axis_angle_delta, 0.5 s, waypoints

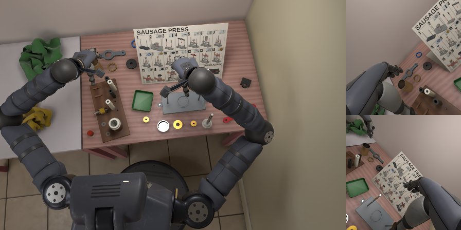R 500 -122 1068, 0 -1 -100, 88 48 0, 96, tips 15 -12 123, 21 106 124, 4 106 125, -13 107 122, -28 104 102. L 535 218 995, 0 0 -100, -100 0 0, 96, tips 15 12 123, 21 -106 124, 4 -106 125, -13 -107 122, -28 -104 102. Base. Camera 145 -141 1869, 26 4 -96, 12 -99 0

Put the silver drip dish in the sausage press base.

right position: 0.0 0.2 0.0; rotation: -1.00 0.01 0.04 0.1
left position: -0.1 0.3 0.0; rotation: -0.77 -0.63 0.09 0.1
base: 0.0 0.0 -1.9
